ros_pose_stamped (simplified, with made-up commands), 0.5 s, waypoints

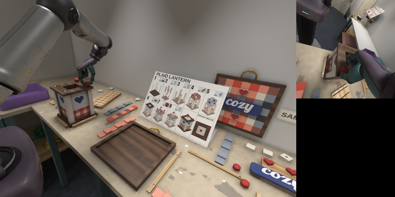R 459 336 218, 0 0 -100, -94 33 0, 10, tips 15 29 124, 16 63 125, 7 45 62, -10 43 56, -22 42 51. Base. Camera 152 -400 466, 67 62 -41, 69 -72 4
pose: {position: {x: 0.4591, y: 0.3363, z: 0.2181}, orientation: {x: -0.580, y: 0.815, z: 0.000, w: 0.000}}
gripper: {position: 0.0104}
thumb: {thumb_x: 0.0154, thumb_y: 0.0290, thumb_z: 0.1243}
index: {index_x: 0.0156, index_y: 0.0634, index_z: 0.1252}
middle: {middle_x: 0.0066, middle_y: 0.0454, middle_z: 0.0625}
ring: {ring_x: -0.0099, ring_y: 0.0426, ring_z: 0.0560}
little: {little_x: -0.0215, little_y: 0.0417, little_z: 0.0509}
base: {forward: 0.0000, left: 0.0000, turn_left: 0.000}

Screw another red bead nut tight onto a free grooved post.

pose: {position: {x: 0.4590, y: 0.3361, z: 0.2157}, orientation: {x: -0.580, y: 0.815, z: -0.001, w: 0.000}}
gripper: {position: 0.0000}
thumb: {thumb_x: 0.0166, thumb_y: 0.0421, thumb_z: 0.1212}
index: {index_x: 0.0178, index_y: 0.0515, index_z: 0.1222}
middle: {middle_x: 0.0065, middle_y: 0.0455, middle_z: 0.0625}
ring: {ring_x: -0.0100, ring_y: 0.0428, ring_z: 0.0557}
little: {little_x: -0.0211, little_y: 0.0417, little_z: 0.0509}
